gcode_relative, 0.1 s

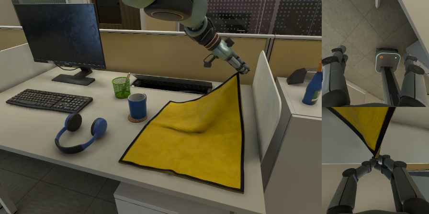R 189 -919 992, -38 -67 -64, 87 -49 0, 0, tips 0 -7 145, 12 6 147, -12 3 146. L 544 237 902, 0 0 -100, 0 -100 0, 126, tips 0 75 145, 12 -74 147, -12 -74 147. Camera -318 -329 1272, 77 -37 -52, -45 -89 -3

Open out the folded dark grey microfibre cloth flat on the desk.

G4 P0
